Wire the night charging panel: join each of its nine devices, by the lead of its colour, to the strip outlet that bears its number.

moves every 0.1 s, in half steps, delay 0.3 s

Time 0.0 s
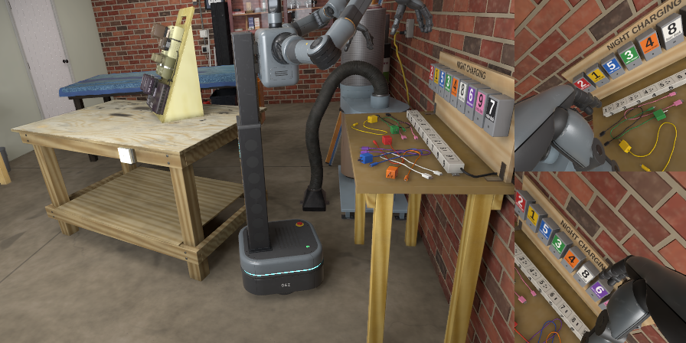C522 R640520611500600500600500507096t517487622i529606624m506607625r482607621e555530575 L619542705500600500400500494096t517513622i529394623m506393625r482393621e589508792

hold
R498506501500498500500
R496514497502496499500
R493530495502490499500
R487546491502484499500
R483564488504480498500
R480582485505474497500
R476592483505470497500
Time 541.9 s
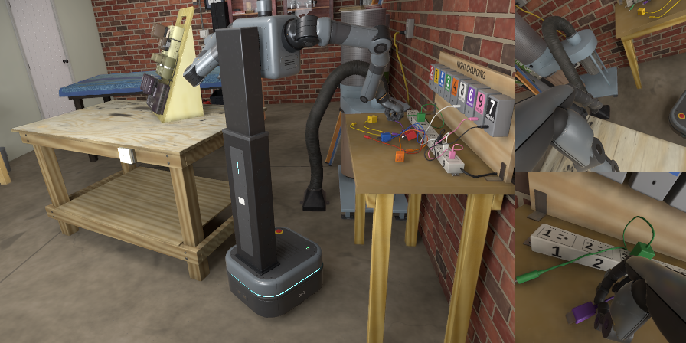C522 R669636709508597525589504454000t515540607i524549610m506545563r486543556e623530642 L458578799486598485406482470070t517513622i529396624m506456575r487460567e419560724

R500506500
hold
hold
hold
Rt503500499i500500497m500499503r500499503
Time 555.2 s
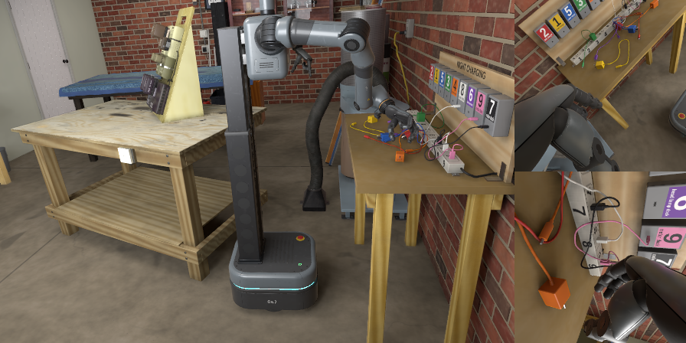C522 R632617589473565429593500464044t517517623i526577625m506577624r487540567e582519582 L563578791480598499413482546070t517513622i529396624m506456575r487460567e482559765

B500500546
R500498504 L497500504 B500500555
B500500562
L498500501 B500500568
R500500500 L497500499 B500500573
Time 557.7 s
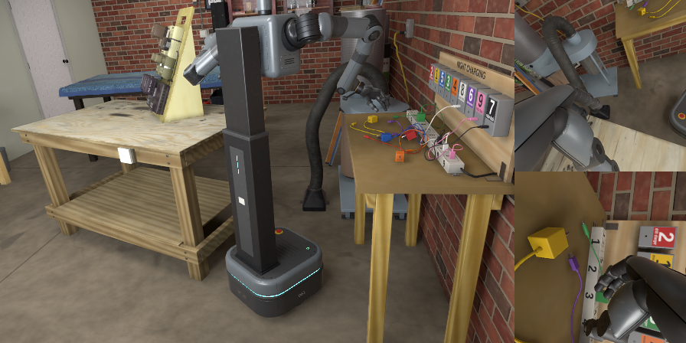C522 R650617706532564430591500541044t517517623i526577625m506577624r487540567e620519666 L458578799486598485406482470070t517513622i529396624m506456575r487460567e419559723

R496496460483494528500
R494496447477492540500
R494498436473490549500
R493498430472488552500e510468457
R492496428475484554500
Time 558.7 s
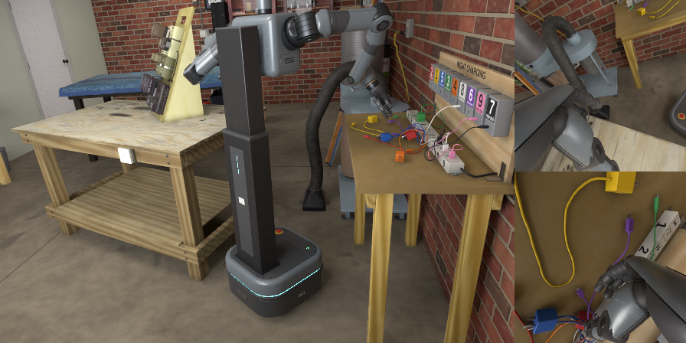C522 R645615677507547412554573543044t517517623i526577625m506577624r487540567e624508646 L458578799486598485406482470070t517513622i529396624m506456575r487460567e419558723

R488496426493476559500
R490494425497476559500
R490494425502476559500
R490494425505476557500
R490492425508476558500
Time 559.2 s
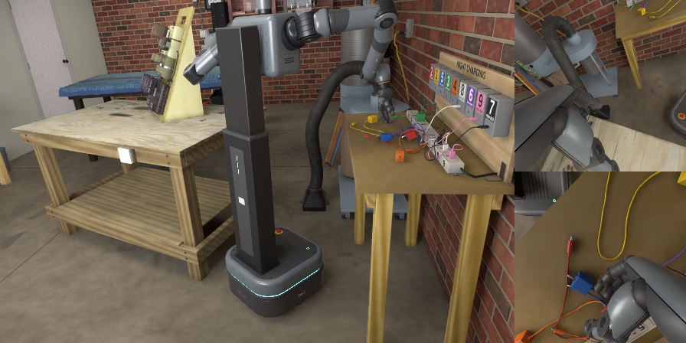C522 R642613657502543410497590543044t517517623i526577625m506577624r487540567e624506632 L458578799486598485406482470070t517513622i529396624m506456575r487460567e419558723

R489492423513476558500
R489492423516478557500
R491492422520480555500e492508470
R491492422523480556500e491510473
R492492424526480554500e491514473
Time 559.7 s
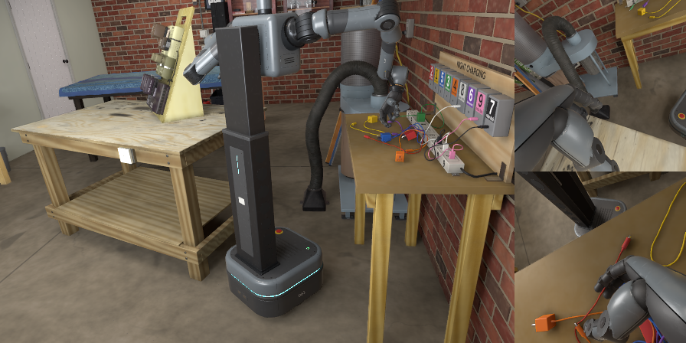C522 R639612636496552415443569544044t517517623i526577625m506577624r487540567e622507619 L458578799486598485406482470070t517513622i529396624m506456575r487460567e419558723

R492494424527482551500e494518478
R493502426527486547500e497522488
R494510432526488541500
R494520441522492532500
R493530448516494523500
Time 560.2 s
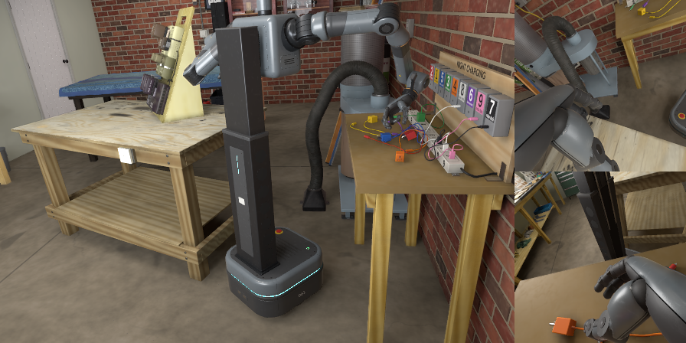C522 R637611616480566428413521544044t517517623i526577625m506577624r487540567e620511613 L458577799486598485406482470070t517513622i529396624m506456575r487460567e419559723

R494534461510496515500
R496532473506498508500
R496524482504498503500
R497514488501498502500
R499506494
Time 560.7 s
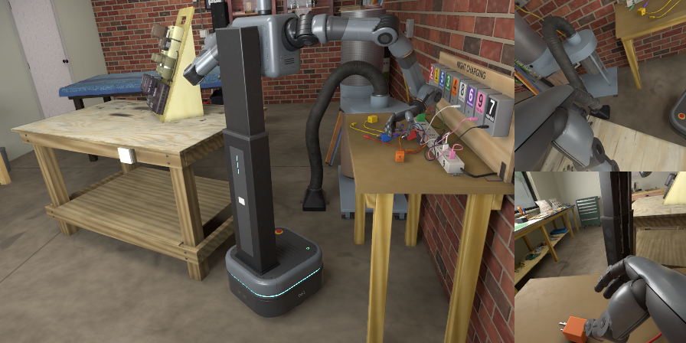C522 R635618605469571436409498541044t517517623i526577625m506577624r487540567e620519613 L458577799486598485406482470070t517513622i529396624m506456575r487460567e419559723

R500502500
hold
hold
hold
hold
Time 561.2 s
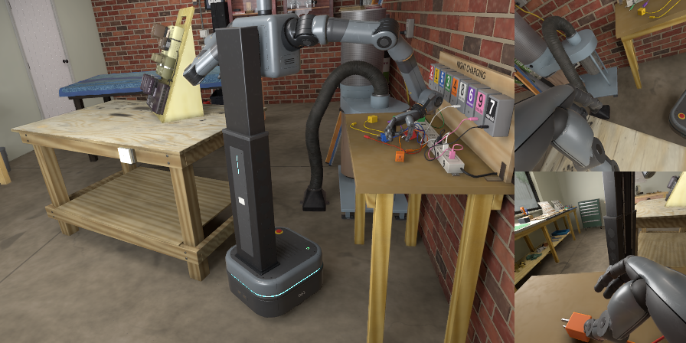C522 R634621602469571437409496540044t517517623i526577625m506577624r487540567e620523614 L458578799486598485406482470070t517513622i529396624m506456575r487460567e419559723

R500496500
R500494500
R500492500
R500492500
R500492500
R500492500
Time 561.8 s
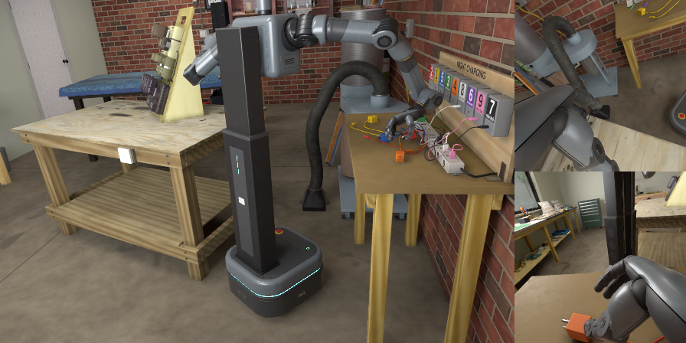C522 R634620602469571437408496540044t517517623i526577625m506577624r487540567e620522613 L458577799486598485406482470070t517513622i529396624m506456575r487460567e419559723

hold
hold
hold
B500500498
B500500490
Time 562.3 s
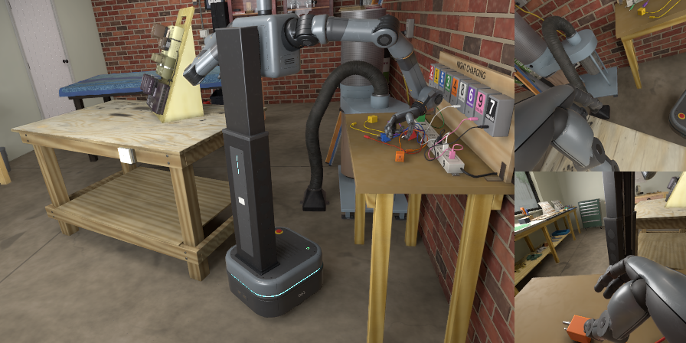C522 R634618603469571437408496540044t517517623i526577625m506577624r487540567e620520612 L458577799486598485406482470070t517513622i529396624m506456575r487460567e419559723

B500500478
R498500496 L502500499 B500500464
B500500454
L504498498 B500500445
B500500438
R499500498 B500500432
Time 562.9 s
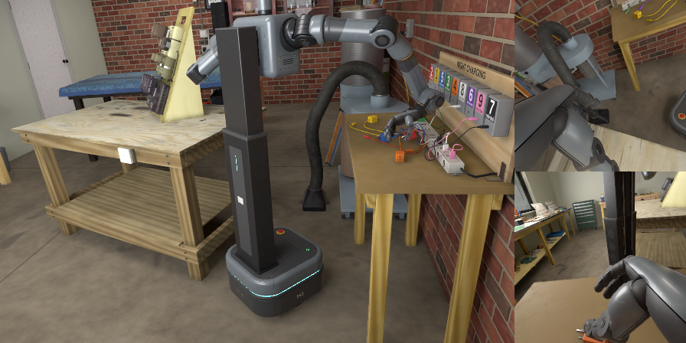C522 R629618593464571439412496547044t517517623i526577625m506577624r487540567e616520606 L467578802485598486404483477070t517513622i529396624m506456575r487460567e422559728

L501500502 B500500427
B500500423
B500500421
B500500421
B500500423
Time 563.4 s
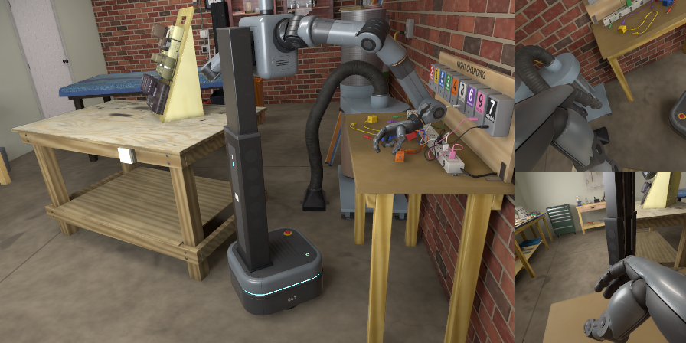C522 R606618563450571450426496567044t517517623i526577625m506577624r487540567e598520580 L502577806482598490402482502070t517513622i529396624m506456575r487460567e439559745

B500500427
B500500432
B500500439
B500500448
L498500501 B500500458
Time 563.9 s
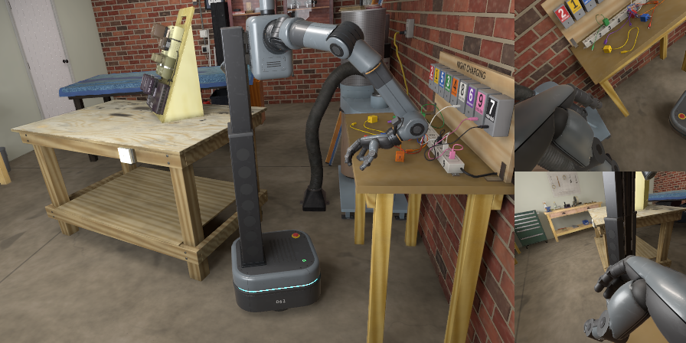C522 R572618538438571466448496585044t517517623i526577625m506577624r487540567e569520556 L541577800480598495406482529070t517513622i529396624m506456575r487460567e463559760

R503500501 B500500469
B500500479
L498502501 B500500491
R501498502 L496502502
hold
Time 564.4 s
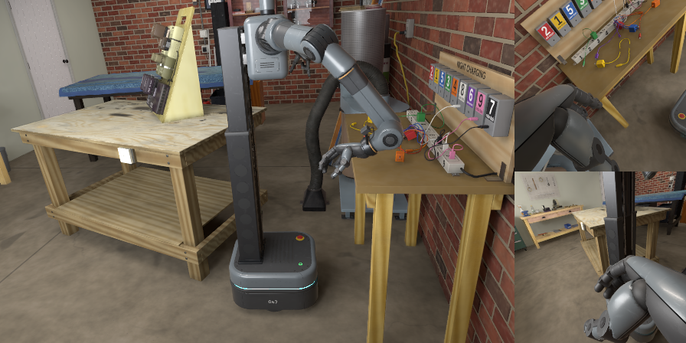C522 R549618527433571477463496593044t517517623i526577625m506577624r487540567e547520546 L562577792480598499412482545070t517513622i529396624m506456575r487460567e481559765

hold
R500500500
hold
hold
R506498504496504497500
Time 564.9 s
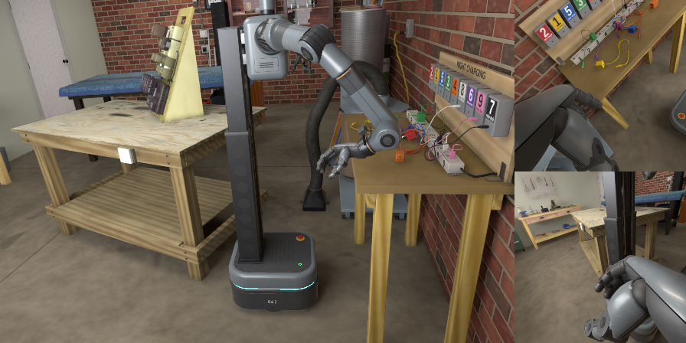C522 R548618527433571477464496593044t517517623i526577625m506577624r487540567e545520545 L563578792480598499413482545070t517513622i529396624m506456575r487460567e482559765

R514498511492508493500
R525496519488514488500
R535494527482522482500
R549492536477530476500
R558490543473536471500
R565488546468538466500
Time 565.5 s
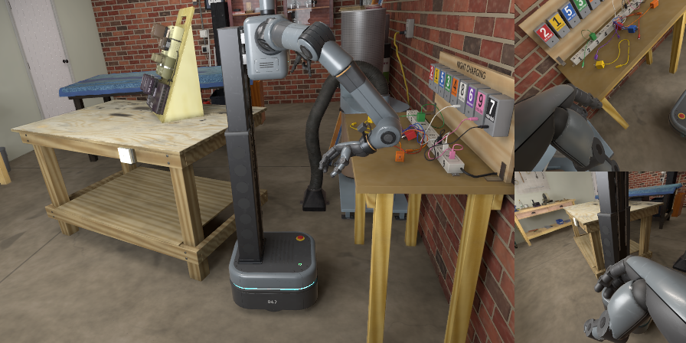C522 R551618530435573477469503595044t517517623i526577625m506577624r487540567e544518544 L563578791480598499413482545070t517513622i529396624m506456575r487460567e482559765

R566488550466540466500
R567490552466540466500
R567490552466540467500e470464499
R567490552468540466500e476468501
R567490552467540465500
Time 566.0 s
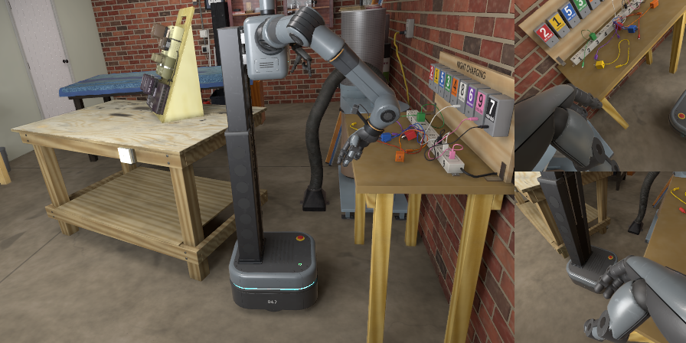C522 R569615543450583474510536593044t517517623i526577625m506577624r487540567e533504541 L563578791480598499413482545070t517513622i529396624m506456575r487460567e482559765

R567490552466542466500
R566492555466540466500
R566492555466540466500
R566494555466540467500
R571494555466538466500
